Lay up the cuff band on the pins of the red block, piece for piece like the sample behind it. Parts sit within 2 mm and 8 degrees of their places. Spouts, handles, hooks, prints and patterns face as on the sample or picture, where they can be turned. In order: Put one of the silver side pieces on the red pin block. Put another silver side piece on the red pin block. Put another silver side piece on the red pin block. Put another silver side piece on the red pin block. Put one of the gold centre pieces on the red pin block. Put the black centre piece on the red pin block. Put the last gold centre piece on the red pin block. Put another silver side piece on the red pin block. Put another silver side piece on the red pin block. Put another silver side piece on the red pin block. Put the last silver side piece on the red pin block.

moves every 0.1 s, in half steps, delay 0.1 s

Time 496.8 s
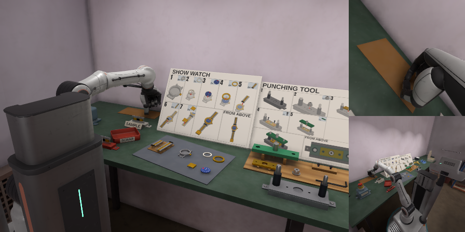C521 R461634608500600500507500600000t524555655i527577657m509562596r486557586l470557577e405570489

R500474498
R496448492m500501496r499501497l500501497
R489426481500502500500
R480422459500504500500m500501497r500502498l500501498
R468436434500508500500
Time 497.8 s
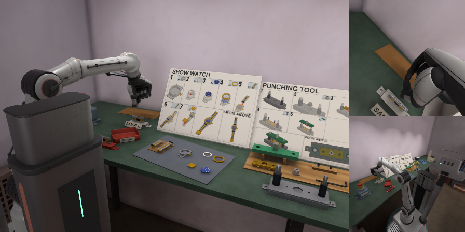C521 R448614582500600501520499598000t524555655i526577657m509564589r486561580l469559572e389555465

R452500401496518500500
R450500401496520500500
R450500401496520502500
R452498401496518502500
R452498403496518500500
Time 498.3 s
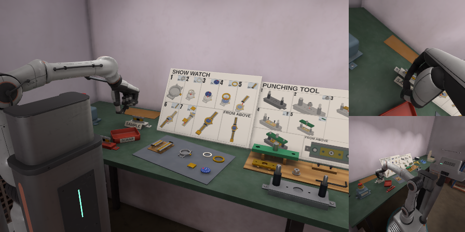C521 R437614558500600502536498593000t524555655i526577657m509564589r486561580l469559572e371551438

R452500403496518500500
R452502403496516500500
R452506403496514502500
R454510404496512502500
R459516416496508502500
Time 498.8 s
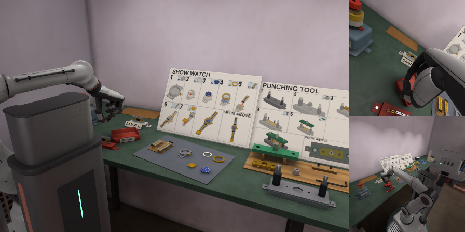C521 R423615529500600502552498586000t524555655i526577657m509564589r486561580l469559572e354559413

R468522434496504500500
R477526451
R484524469496502500500
R491518484
hold
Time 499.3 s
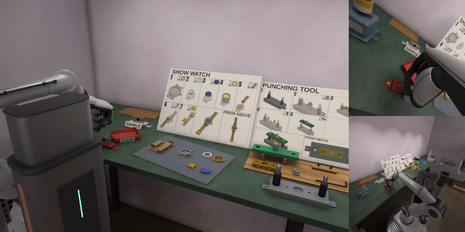C521 R416621514501600502555498583000t524555655i526577657m509564589r486561580l469559572e343569399

hold
hold
hold
hold
R500502502
hold
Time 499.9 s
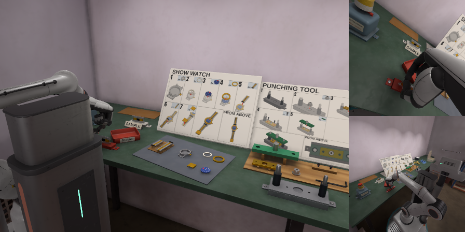C521 R416621514500600501555499584000t524555655i526577657m509564589r486561580l469559572e343570399

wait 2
R500500502
R502502502500498500500
R504506502
R506508502498498500500
R504508504
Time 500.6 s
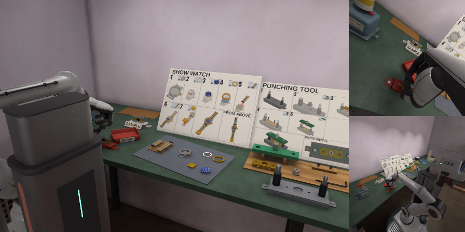C521 R416622514500600500554499584000t524555655i526577657m509564589r486561580l469559572e343569400

R502510502
R500512500
R498510500
R498512500i500495498
Rt500503499i500498499
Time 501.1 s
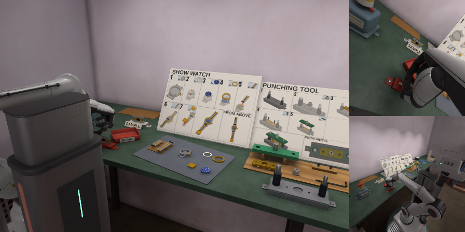C521 R417625514500600500554500584000t524555655i526577657m509564589r486561580l469559572e343569400

Rt500499500i501500500
R500498502i500501500
Rt500498500i500502500
Rt500496500i499505500m500499502r500499502l500499502
R500500500t500496500i499505499m500499508r500498506
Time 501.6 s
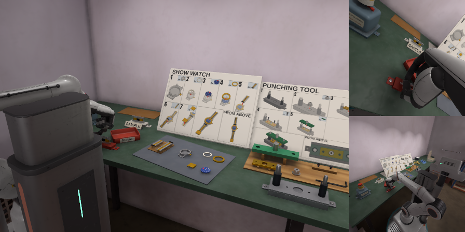C521 R417626514500600500554500584000t524554655i526578657m510564589r486561580l469559572e343569400

Rm500497510r500498505l501497507
Rm499499510r500498509l501499505
R500492500m499500507l501497505
R500478500m500500503r500499506l501498504
R502458500t500494500i499505500m500500503l501499504
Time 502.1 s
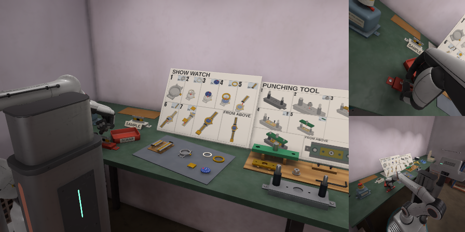C521 R417626514500600500554500584001t524550655i525583656m509561601r486558589l469556579e343569400

R506440498t500488501i499511500m500501503r500500502
R512426493t499485501i498514500l500501502
R518422491l500501502
R521428491t499495499
R521442491t500499499
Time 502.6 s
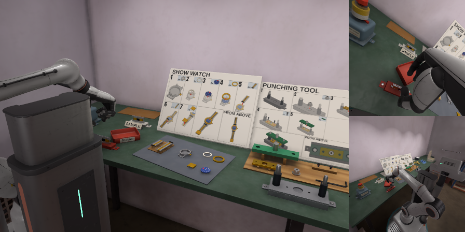C521 R419609513500600500554500584023t524535655i524598656m509562605r486557593l470555584e342567404

R518460493
R514474495
R508484496
hold
hold
